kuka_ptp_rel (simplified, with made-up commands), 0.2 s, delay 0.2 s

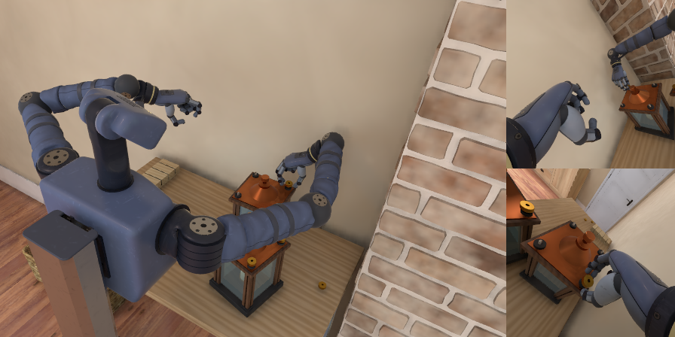R joints 81 31 -73 49 116 -91 -85, 623 -199 1076, -1 6 -100, -23 97 6, 32, tips 15 23 124, 24 71 125, 6 71 125, -10 40 66, -21 39 59. L joints 98 66 -73 128 83 -46 27, 480 116 1281, 33 -34 -88, -62 63 -47, 18, tips 17 -24 106, 17 -70 108, 6 -44 74, -10 -40 66, -21 -39 60. Torso joints 781. Base. Camera -450 -606 1994, 71 36 -61, 51 -86 7

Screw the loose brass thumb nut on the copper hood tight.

R: PTP_REL {A1 0.14, A2 -0.42, A3 -0.02, A4 -0.70, A5 -0.10, A6 -0.20, A7 -0.18}
L: PTP_REL {A1 -0.17, A2 0.14, A3 -0.05, A4 -0.24, A5 0.26, A6 0.21, A7 -0.46}
L: GRIP(18.0)
